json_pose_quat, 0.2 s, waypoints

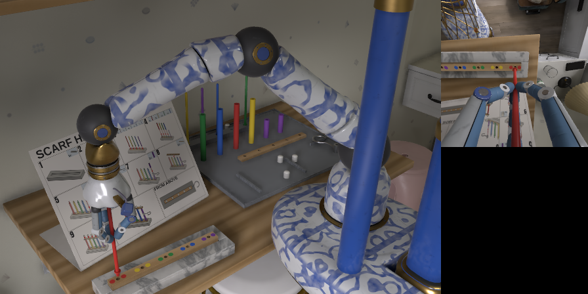R 257 520 167, 0 0 -100, 50 86 0, 3, tips 0 -9 146, 9 6 146, -8 4 146. Base. Camera -531 822 834, 70 -51 -49, -59 -81 0
{"arm": {"position": [0.257, 0.520, 0.167], "rotation": [0.002, 0.261, 0.965, -0.002], "gripper": 0.003, "thumb": [0.000, -0.009, 0.146], "index": [0.009, 0.006, 0.146], "middle": [-0.008, 0.004, 0.146]}, "base": [0.000, 0.000, 0.000]}

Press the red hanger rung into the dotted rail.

{"arm": {"position": [0.258, 0.520, 0.166], "rotation": [0.001, 0.261, 0.965, 0.000], "gripper": 0.001, "thumb": [0.001, -0.001, 0.142], "index": [-0.001, -0.002, 0.140], "middle": [0.000, 0.000, 0.142]}}
